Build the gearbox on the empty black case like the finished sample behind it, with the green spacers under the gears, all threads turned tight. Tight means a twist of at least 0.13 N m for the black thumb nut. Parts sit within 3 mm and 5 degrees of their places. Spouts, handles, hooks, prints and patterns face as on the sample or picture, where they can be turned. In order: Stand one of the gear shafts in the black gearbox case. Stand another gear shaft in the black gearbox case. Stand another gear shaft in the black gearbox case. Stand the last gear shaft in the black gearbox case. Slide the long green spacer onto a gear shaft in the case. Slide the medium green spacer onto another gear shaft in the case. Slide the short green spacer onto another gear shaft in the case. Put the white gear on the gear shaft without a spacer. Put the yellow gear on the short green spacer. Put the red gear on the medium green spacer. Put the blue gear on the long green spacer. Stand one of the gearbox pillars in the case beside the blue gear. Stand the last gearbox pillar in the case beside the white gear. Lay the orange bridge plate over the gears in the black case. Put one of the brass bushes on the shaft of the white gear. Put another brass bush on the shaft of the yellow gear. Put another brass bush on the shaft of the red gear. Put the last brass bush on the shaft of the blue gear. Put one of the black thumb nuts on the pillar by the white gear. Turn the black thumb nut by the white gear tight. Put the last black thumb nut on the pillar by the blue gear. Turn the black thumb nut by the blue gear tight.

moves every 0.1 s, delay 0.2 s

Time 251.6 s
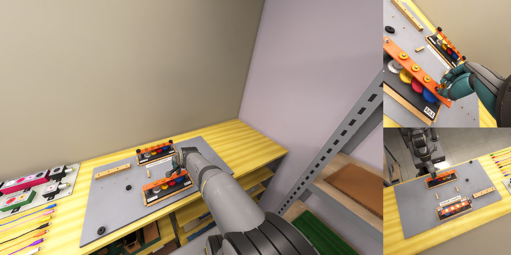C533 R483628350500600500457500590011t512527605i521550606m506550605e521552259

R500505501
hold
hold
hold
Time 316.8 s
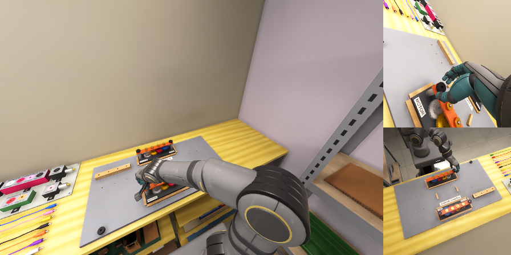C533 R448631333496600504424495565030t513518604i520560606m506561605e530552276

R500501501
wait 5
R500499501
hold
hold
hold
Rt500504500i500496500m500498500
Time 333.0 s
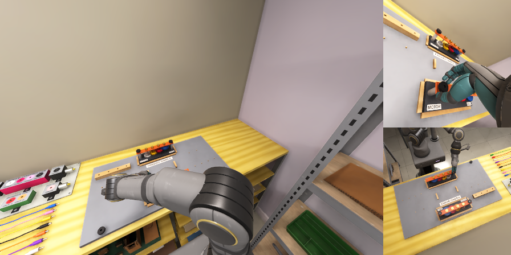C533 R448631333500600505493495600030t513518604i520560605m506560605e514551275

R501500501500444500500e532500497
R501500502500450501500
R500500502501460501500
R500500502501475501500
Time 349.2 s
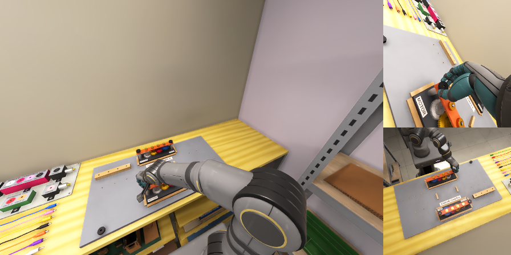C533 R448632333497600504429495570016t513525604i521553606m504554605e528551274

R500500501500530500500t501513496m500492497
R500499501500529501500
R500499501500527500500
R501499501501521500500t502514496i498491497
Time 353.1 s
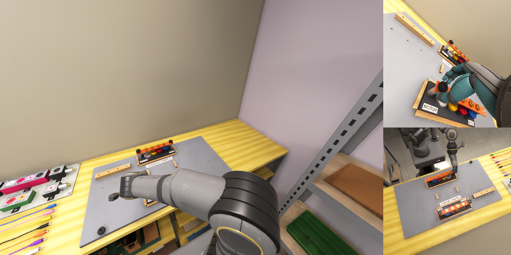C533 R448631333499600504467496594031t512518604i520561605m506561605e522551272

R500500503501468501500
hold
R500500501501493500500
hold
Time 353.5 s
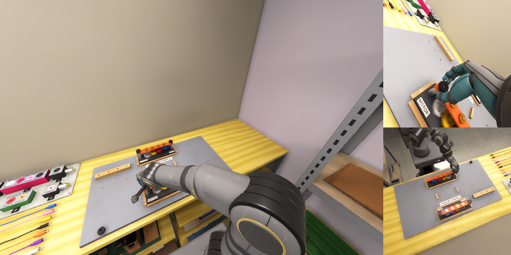C533 R448632333496600503426495567031t512518604i520561605m506561605e527551274

hold
hold
Rt501504500i500495500m500496500
hold
Rt500504500i500495500m500496500
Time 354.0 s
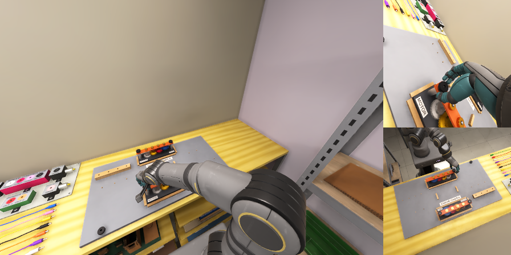C533 R448632333496600504424495565029t512519604i520560605m506560605e528551274

Rt500503500i500495500m500496500
Rt500503500m500496500
Rt500503500i500499500m500496500
R501500501t500505499i499497499m499498499
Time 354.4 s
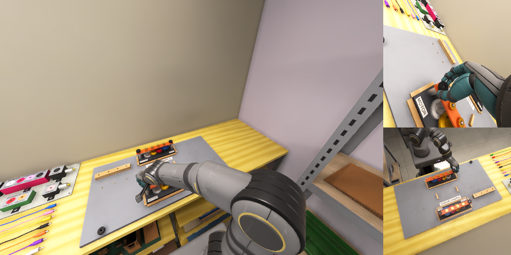C533 R448632333496600504424495565020t513523604i520555606m506555605e528551274

Rt501515495i499491497m499493497
Rt503525490i498486495m499489494
Rt503525490i498486495m500488495
R501499501500505500500t502525490i498485495m500487495
R501499501500513500500
R501500501499521500500i497486495
R501500501499528500500t502524490i497488495
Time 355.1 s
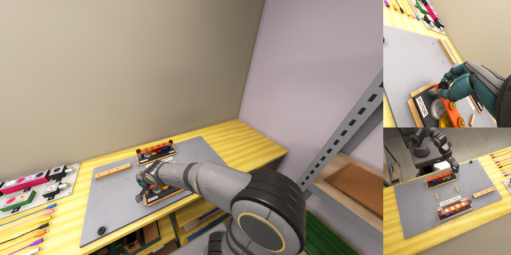C533 R448632333496600504426495567016t513525604i521552605m506555605e527551273

R501500501500532500500t503521492i497490496m498487495
R502500502501534500500t505519494i497491497m498489496
R501499502501532500500t506517494i497491497m499489495
R501499502500529500500t507516495
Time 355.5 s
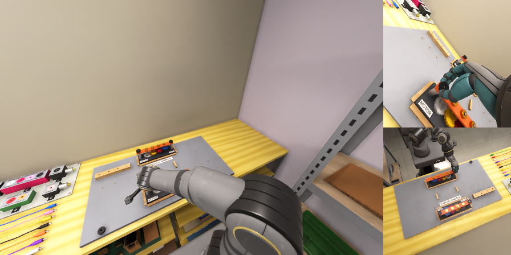C533 R448632333498600504451496587015t509526603i521552605m505555605e523551271

R502499501500521500500t507516495m500490496
R502499501500512500500t507516495i498491497m500491496
Rt507516495
hold
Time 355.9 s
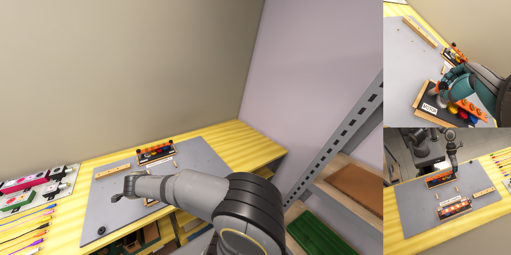C533 R448632333499600505481495598016t510525604i521552605m505555605e519551273

hold
Rt506512497i498494498m499494498
Rt502503499i499498499m500498499
Rt500499500i500501500m500501500
Rt500499500i500501500m500501500
Rt500498500i500501500m500502500
Rt500498500i500502500m500502500
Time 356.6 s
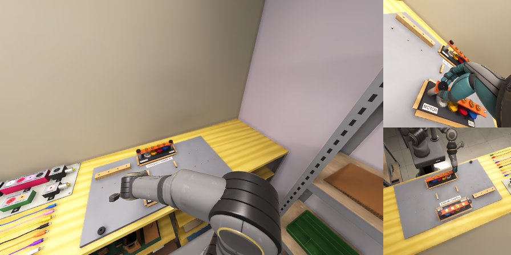C533 R448632333499600505482495598020t510523604i521555605m506556605e519551273

Rt501495500i500506500m500505500
Rt502496501i499506500m500503500
hold
Rt502498500i499501500
R500500501500498500500
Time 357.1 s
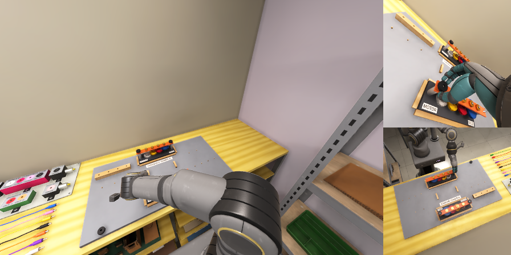C533 R448632333499600505482495598030t511518605i520561606m506560605e519551273

R500499501500490500500
R501499501500479500500
R501499500499467500500
R502500500499459500500e521501499
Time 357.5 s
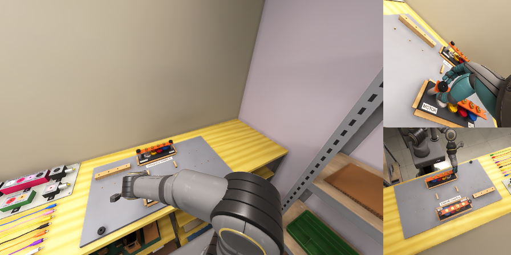C533 R448632333499600505472495596031t512518604i520561605m506560605e520551272

R501500501500459501500
R500500502501464501500
R500500503501475501500
hold
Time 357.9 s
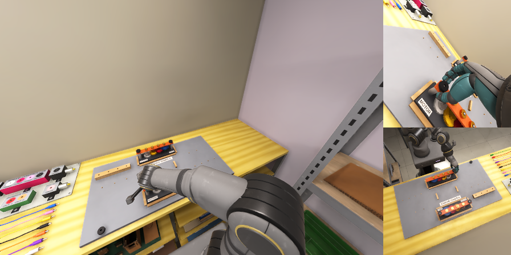C533 R448632333497600503432495574031t512518604i520561605m506560605e526551272

hold
hold
hold
Rt501501500i500498500m499499500
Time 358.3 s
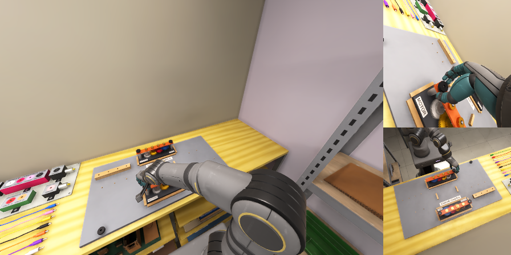C533 R448632333496600503424495565031t512518604i520561605m506560605e528551274

Rt501504500i500494500m499495500
hold
Rt500504500i500494500m500495500
Rt500503500i500496500m500495500
Rt500503501i500499500
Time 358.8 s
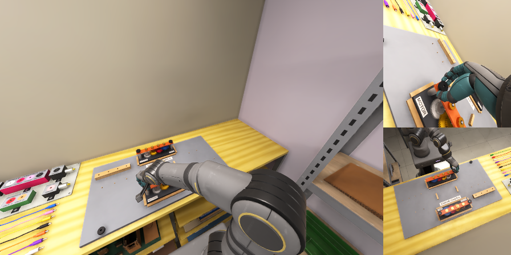C533 R448632333496600503424495565022t513521604i520555606m505556605e528551274

Rt500503501m500500499
Rt500506498i499494498m500496498
Rt501517494i498488496m500491496
R501500500500505500500t502523491i498485495m500487495
R501500500500513500500t503523490m499487494
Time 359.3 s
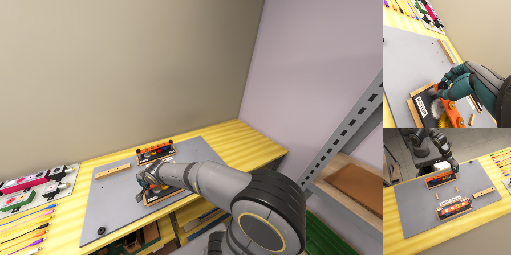C533 R448632333496600503424495565017t513524604i520554605m505554605e528551274

R501500500500521500500t503524490i498486495m499487494
R501499500500527500500t503523491
R501499500500529500500t504522491
R501499501500531500500t506520493i497488496m500487495
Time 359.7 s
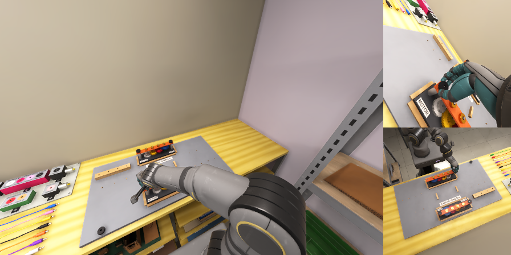C533 R448632333497600504439495579016t510526603i521552605m505554605e525551271

R501499501500530500500t508518494i497490497m500488496
R501499501500527500500t509516495m499489496
R502499501500520500500t509514496i497491497m499490496
Rt506512496i498493498m499490496
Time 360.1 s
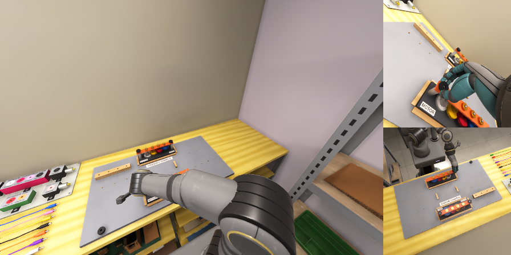C533 R448631333498600505472495596016t512525604i521551605m505556606e521551272

R503500501500505500500t505511497i498494498
hold
R502500501t504513496i498492497m499490496
hold
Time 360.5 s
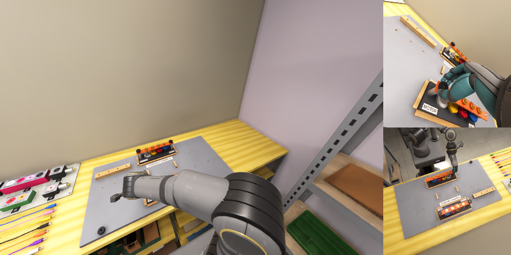C533 R448631333499600505478495597017t513524604i520552606m505555606e519551272

Rt502506499i499497499m500496499
Rt500499500i500501500m501501500
Rt500499500i500501500m501502500
Rt500498500i500502500m500502500
Rt500498500i500502500m500502500
Rt500496500i500503500m500504500
Rt500496500i499507499
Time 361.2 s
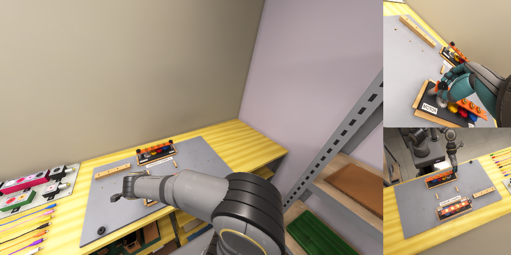C533 R448632333499600505478495597022t513522604i521556606m505557606e519551272

Ri499505499
Ri499503500
hold
R500499501500492500500
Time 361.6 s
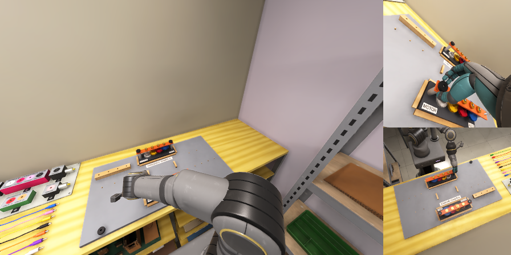C533 R448632333499600505478495597030t513519604i520561605m506560606e519551272

R501499501500482500500
R501499500500471500500
R501499500499464500500e519500499
R501499500500460500500
R501499502500460500500
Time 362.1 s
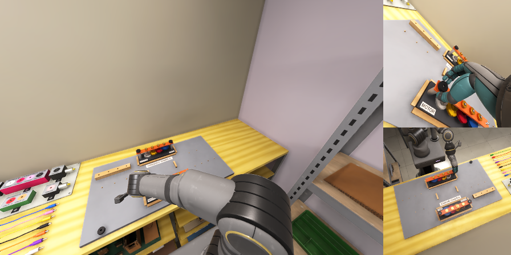C533 R448631333498600504452495588030t513518604i520561605m506561606e524551271

R501500503501463500500e517502519
R500500502501471500500
R500501502500483500500
R501501501
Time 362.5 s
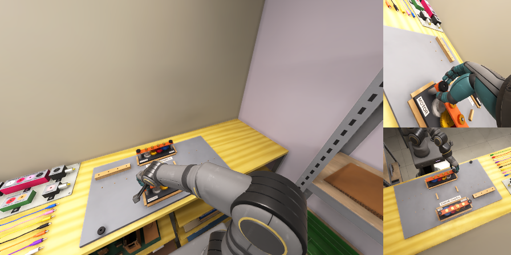C533 R448631333496600503419495559030t513518604i520561605m506561606e529551276

R501500501500498500500
hold
hold
hold
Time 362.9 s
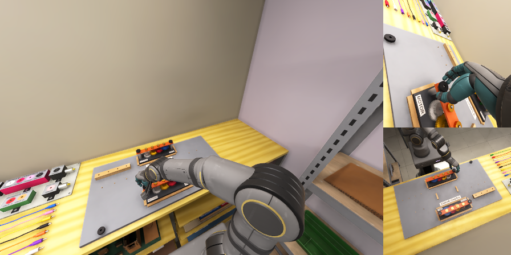C533 R448631333496600503416495554030t513518604i520561605m506561606e530552278

Rt500504501i500495500m500494500
hold
Rt500505500i500495500m500494499
Rt500506500i500495500m500499499
Rt501507498i500497499m500495498
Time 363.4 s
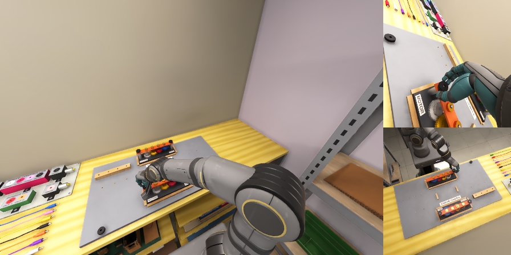C533 R448631333496600503416495554023t513521605i520557605m506557606e530552278

Rt502517494i499492497m499490496
Rt502520492i499490496m499488495
Rm499488495
R500499501500504500500t501520493i498489497m500488495
R500499500500512500500
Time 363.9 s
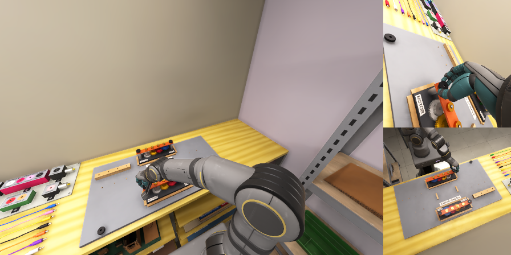C533 R448632333496600503416495554017t514526604i520555605m505555605e530552278

R500500500500520500500
R500500500500528500500
R500500500500532500500
R501500501500535501500
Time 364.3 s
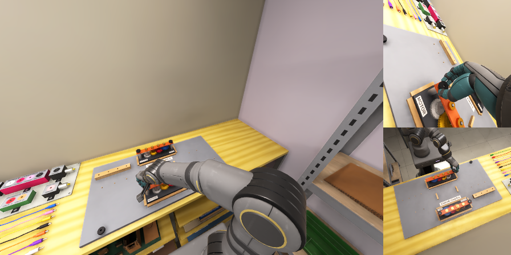C533 R448632333497600504428495569016t511526604i520554605m506555605e527551273

R501500502500533501500t506521492m499486495
R501499502500530501500t508522491i498489496m499485494
R501499502500523501500t510522492i498490496m499486494
Rt510521492
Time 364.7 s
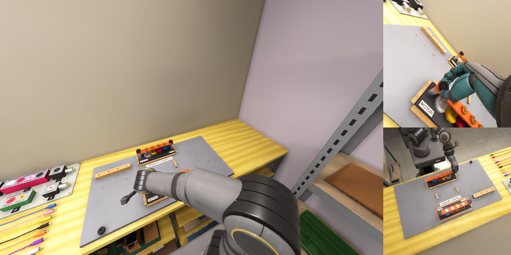C533 R448632333498600505459495591016t508526603i520553605m506555605e523551272

R502499501500506500500t511520492i498491497
Rt511519493i498492497m498488495
Ri498491497m499491496
Rt509518494i498490497m499492497
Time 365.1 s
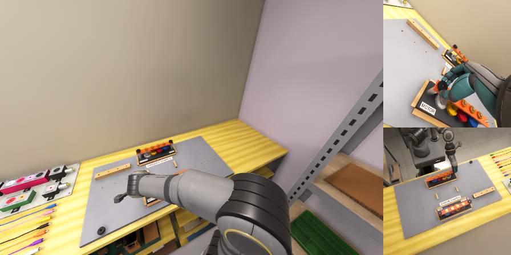C533 R448632333498600505470495595016t509526604i520555605m505553605e521551272

Rt505509498i499495499m500496499
Rt499500500i500499500m501500500
Rt500499500i500501500m500501500
Rt500499500i500502500m500501500
Rt501498500i500502500m500502500
Rt501498500i500503500
Rt502494500i500505500m500506499
Rt503495500i500503500m500506499
Rm500505500
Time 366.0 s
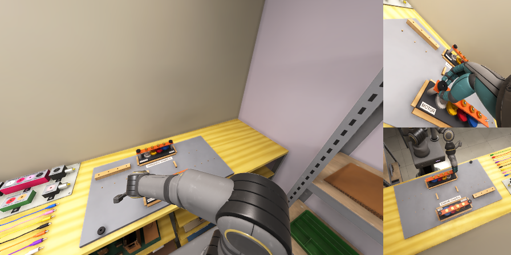C533 R448631333498600505470495595022t509523604i520558605m506556605e521551272

Rm500501501
R501500501500496500500
R501500501500489500500t501500501
R501500501500479500500
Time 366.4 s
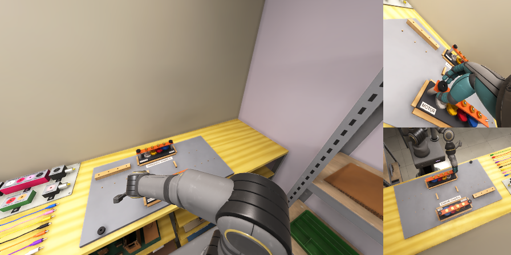C533 R448631333498600505470495595030t512518604i520561605m506561605e521551272

R501500501499469500500
R501499501500465500500
R500499501500468500500
R500499502501477500500
